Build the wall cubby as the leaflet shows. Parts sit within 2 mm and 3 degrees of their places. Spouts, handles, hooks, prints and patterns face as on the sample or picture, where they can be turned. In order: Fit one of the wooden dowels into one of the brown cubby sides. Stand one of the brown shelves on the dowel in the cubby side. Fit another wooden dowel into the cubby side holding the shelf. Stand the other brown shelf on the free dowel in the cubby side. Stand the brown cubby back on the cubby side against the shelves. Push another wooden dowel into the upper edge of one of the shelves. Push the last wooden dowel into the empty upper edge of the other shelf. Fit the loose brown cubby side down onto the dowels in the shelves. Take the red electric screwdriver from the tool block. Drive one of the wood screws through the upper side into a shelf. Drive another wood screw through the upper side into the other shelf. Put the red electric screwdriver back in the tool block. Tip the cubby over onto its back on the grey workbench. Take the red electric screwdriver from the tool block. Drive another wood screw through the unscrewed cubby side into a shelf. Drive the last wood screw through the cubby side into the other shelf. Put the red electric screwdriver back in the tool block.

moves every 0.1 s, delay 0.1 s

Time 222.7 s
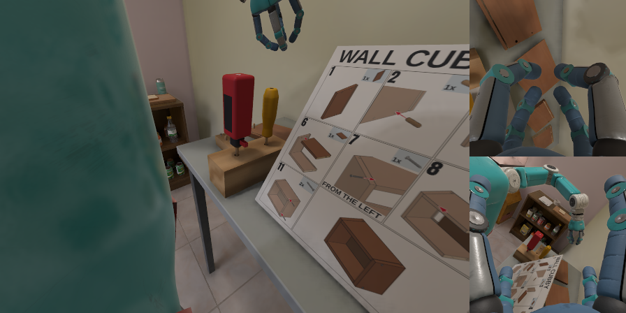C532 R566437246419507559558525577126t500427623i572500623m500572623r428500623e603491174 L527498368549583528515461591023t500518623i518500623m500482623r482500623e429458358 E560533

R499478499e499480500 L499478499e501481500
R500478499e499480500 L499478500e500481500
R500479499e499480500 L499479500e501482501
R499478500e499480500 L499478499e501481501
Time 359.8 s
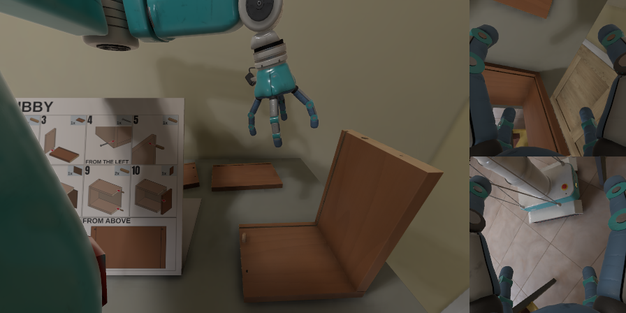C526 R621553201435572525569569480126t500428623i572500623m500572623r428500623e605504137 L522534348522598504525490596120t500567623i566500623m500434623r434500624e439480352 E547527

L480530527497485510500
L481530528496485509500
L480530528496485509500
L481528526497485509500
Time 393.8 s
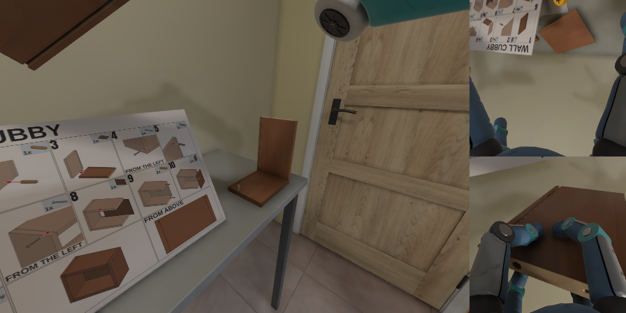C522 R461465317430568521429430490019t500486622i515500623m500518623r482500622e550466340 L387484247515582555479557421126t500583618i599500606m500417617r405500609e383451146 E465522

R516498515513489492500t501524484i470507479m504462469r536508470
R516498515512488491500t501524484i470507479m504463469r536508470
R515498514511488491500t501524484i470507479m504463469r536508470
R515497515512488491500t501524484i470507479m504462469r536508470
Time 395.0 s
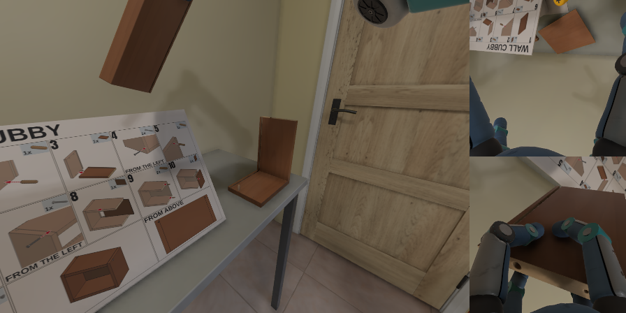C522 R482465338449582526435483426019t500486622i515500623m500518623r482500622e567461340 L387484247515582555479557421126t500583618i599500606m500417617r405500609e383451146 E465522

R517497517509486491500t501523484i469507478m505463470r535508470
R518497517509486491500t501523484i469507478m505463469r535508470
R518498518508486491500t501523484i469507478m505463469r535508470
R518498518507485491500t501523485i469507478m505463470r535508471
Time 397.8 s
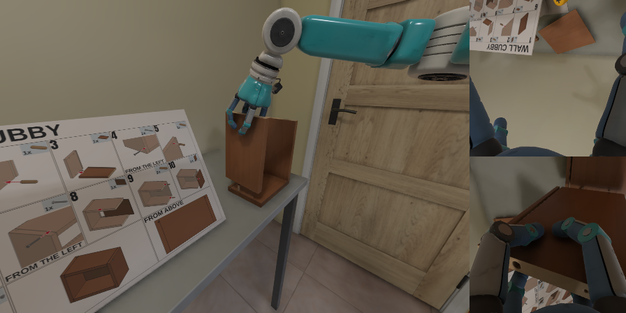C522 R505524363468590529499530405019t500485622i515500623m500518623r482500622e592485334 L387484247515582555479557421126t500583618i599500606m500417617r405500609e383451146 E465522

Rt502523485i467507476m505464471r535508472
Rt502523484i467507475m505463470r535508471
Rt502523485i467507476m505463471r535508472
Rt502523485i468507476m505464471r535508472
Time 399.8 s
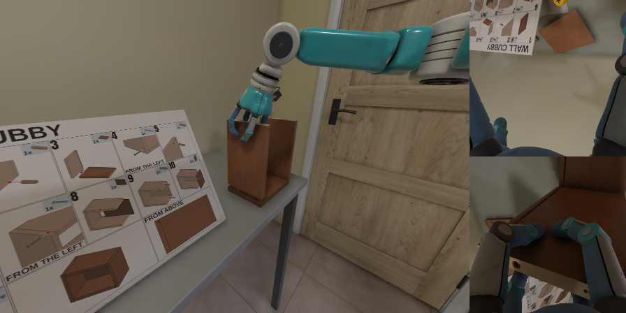C522 R506529364470592525503527404019t500485622i515500623m500518623r482500622e592487334 L387484247515582555479557421126t500583618i599500606m500417617r405500609e383451146 E465522

Rt502523485i470508479m506464471r534509473
Rt502523485i469508478m506464471r534509473
R501505498t502523485i469508478m506464471r534509473
R501507498t502523485i470508479m506464471r534509473
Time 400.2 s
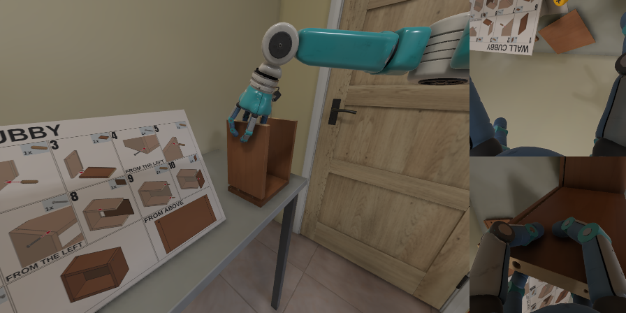C522 R506529364470592525503527404019t500485622i515500623m500518623r482500622e592487334 L387484247515582555479557421126t500583618i599500606m500417617r405500609e383451146 E465522

R501510499t502523485i470508479m506464471r534509473
R500511499499500499500t502523485i470508479m506464471r534509473
R500513498t502523485i470508479m506464471r534509473
R501514498498500498500t502523485i470508479m506464471r534509473
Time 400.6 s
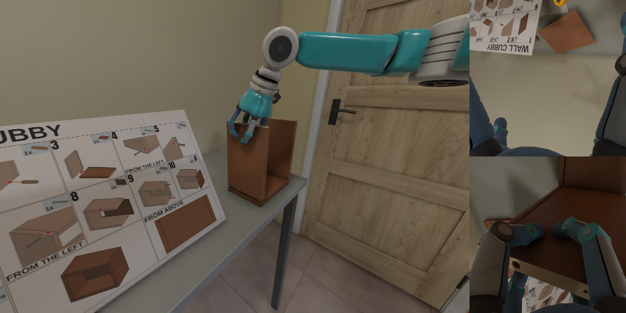C522 R506531364469592526502528404019t500485622i515500623m500518623r482500622e592488334 L387484247515582555479557421126t500583618i599500606m500417617r405500609e383451147 E465522

R501514498t502523485i470508479m506464471r534509473
Rt500527482i465500471m500464472r536500473
hold
hold
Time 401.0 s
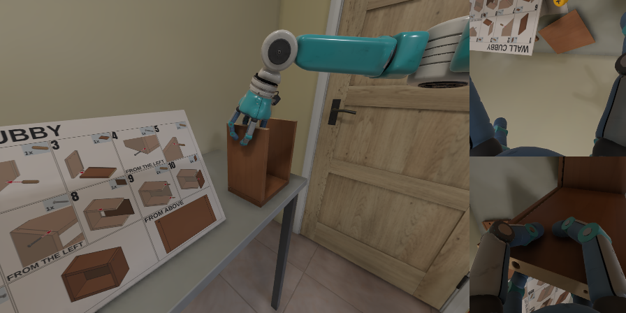C522 R506532364470592525502527404019t500485622i515500623m500518622r482500622e592488334 L387484247515582555479557421126t500583618i599500606m500417617r405500609e383452147 E465522

R501515498
R501518498498500498500
hold
R501516498
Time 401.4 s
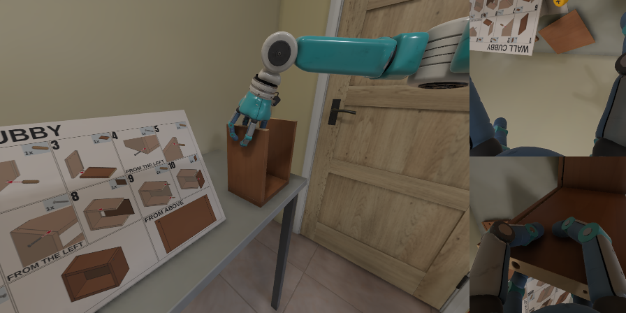C522 R506532364469592526502528404019t500485622i515500623m500518622r482500622e592488335 L387484247515582555479557421126t500583618i599500606m500417617r405500609e382452147 E465522

hold
hold
R500508499499500499500t500515492i480500488m500479489r521500489
R500501500500500500500t500500501i499500500m500499500r501500500
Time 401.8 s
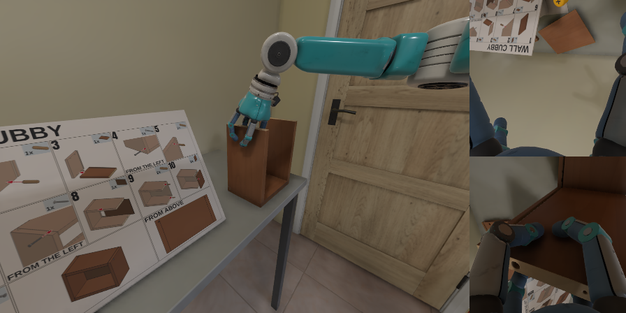C522 R506532364469592526502528404019t500485622i515500623m500518623r482500622e592488334 L387484247515582555479557421126t500583618i599500606m500417617r405500609e383451147 E465522

R500499500t500499500i501500500m500501500r499500500
Rt500497500i503500500m500502500r497500500
Rt500497499i503500499m500503499r497500499
Rt500491500i510500500m500508500r492500500
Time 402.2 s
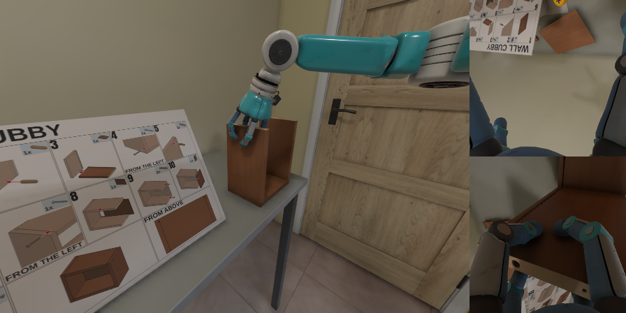C522 R506532364469592526502528404025t500482623i518500623m500520623r479500622e592488334 L387484247515582555479557421126t500583618i599500606m500417617r405500609e383451146 E465522

Rt500488500i513500500m500511500r489500501
Ri510500500m500508500r492500501
Rt500496500i504500500m500503500r497500500
R501497499
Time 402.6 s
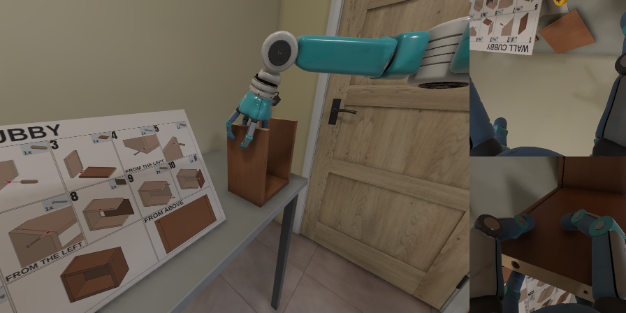C522 R506532364469592526502528404045t500471623i529500623m500529623r471500623e592488334 L387484247515582555479557421126t500583618i599500606m500417617r405500609e383451146 E465522

R504488497r501500500
R507477494m500499500
R510470492
R511468491
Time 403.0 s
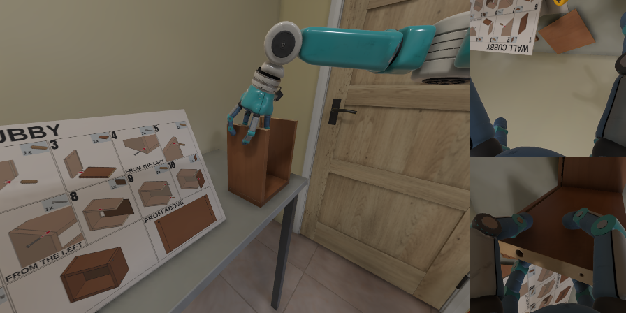C522 R508526362469592526502528404044t500471623i529500623m500529623r471500623e595484333 L387484247515582555479557421126t500583618i599500606m500417617r405500609e383451146 E465522

R511467491
R513468492501501501500
R523469498503505503500
R533471504505509505500
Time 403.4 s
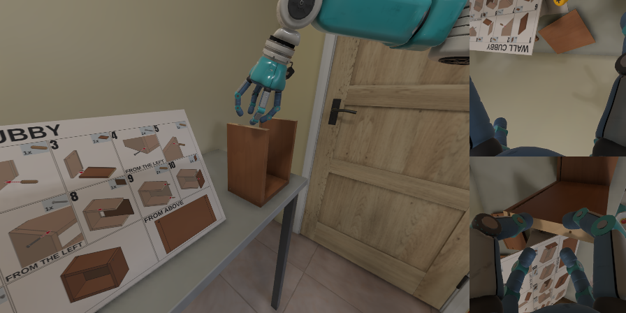C522 R515511359469590529499530405043t500471623i528500623m500528623r472500623e602475330 L387484247515582555479557421126t500583618i599500606m500417617r405500609e383451146 E465522

R539473508507512507500
R538476509508512507500
R530480508507510505500
R521485506505508504500
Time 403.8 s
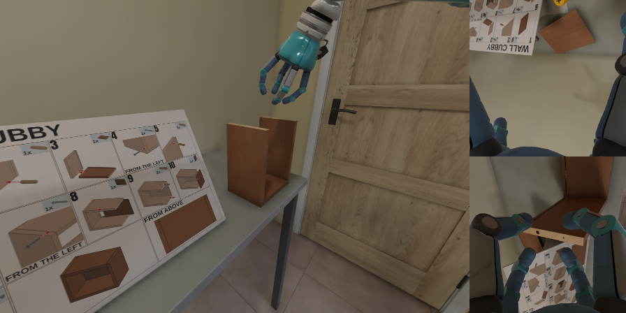C522 R529502363467584542482538409043t500471623i528500623m500528623r472500623e616461317 L387484247515582555479557421126t500583618i599500606m500417617r405500609e383451146 E465522

R512492503
hold
hold
hold
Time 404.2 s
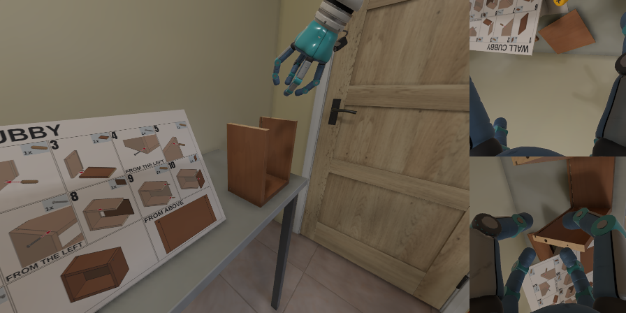C522 R533499364467582547476540412043t500471623i528500623m500528623r472500623e618457313 L387484247515582555479557421126t500583618i599500606m500417617r405500609e383451146 E465522

hold
hold
R501500500
hold
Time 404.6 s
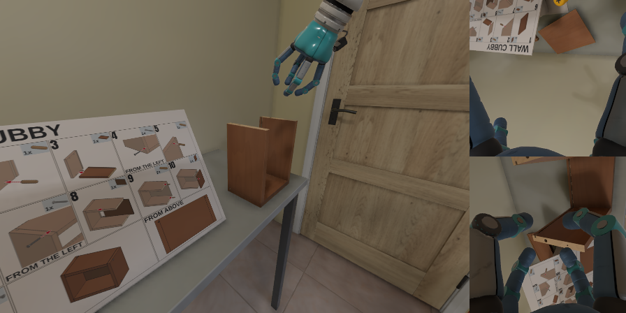C522 R533499364467582546476540412043t500471623i528500623m500528623r472500623e618457313 L387484247515582555479557421126t500583618i599500606m500417617r405500609e383451146 E465522

hold
hold
B504500505
B516500519
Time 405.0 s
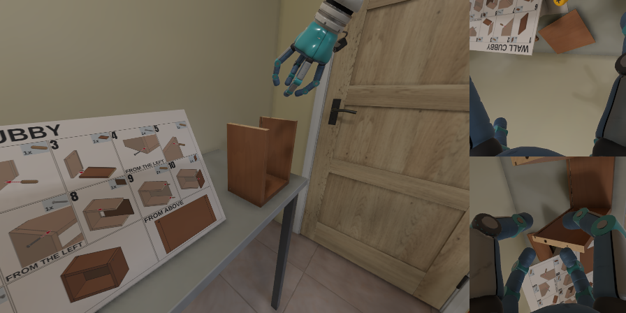C522 R533499364467582547476540412043t500471623i528500623m500528623r472500623e618457314 L387484247515582555479557421126t500583618i599500606m500417617r405500609e382451147 E465522

R498500501 B531501538
L496501503 B542501551
R496500503 B546501557
B542501557
